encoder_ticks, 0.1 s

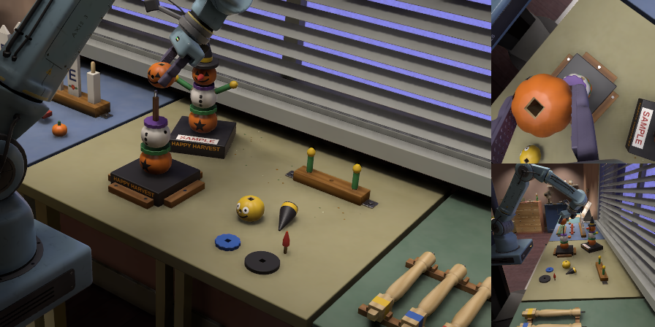R joints 19 34 18 93 -20 106 1, 497 19 245, -51 41 -76, 63 77 0, 51. Torso joints 487. Camera -616 -949 817, 73 50 -46, 58 -81 5
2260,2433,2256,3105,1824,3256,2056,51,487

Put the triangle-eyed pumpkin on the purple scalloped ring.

2244,2433,2254,3117,1849,3225,2081,41,486
